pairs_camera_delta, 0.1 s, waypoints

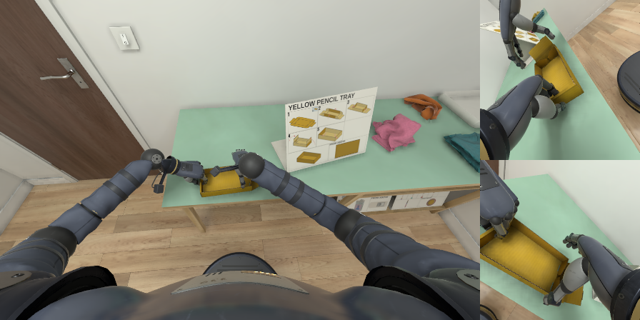R -4 46 691, 0 57 82, -21 -80 56, 96, tips 14 -20 118, 21 116 117, 4 114 121, -12 118 115, -27 105 102. L -172 100 731, 8 55 83, -99 17 -2, 0, tips 16 -46 123, 16 -63 123, 7 -45 62, -10 -43 56, -22 -42 51. Base. Head 0 55. Camera 674, 0 -58 -82

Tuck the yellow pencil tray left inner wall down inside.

R: position x=+0 y=-5 z=-4 rotation rx=-0.2 ry=+0.2 rz=-0.1 thumb thumb_x=-1 thumb_y=-4 thumb_z=-2 index index_x=+0 index_y=+2 index_z=+0 middle middle_x=+0 middle_y=+5 middle_z=-3 ring ring_x=+0 ring_y=+1 ring_z=+0 little little_x=-1 little_y=+7 little_z=-5 | L: position x=-1 y=+8 z=+10 rotation rx=-1.1 ry=-0.9 rz=+1.0 grip=+1 thumb thumb_x=+1 thumb_y=-12 thumb_z=-5 index index_x=+1 index_y=+9 index_z=-3 middle middle_x=+0 middle_y=+0 middle_z=+1 ring ring_x=+0 ring_y=+0 ring_z=+0 little little_x=+0 little_y=+0 little_z=+0 | base forward=+0 left=+0 turn_left=+0.0 | head pan=-0.1 tilt=-0.1
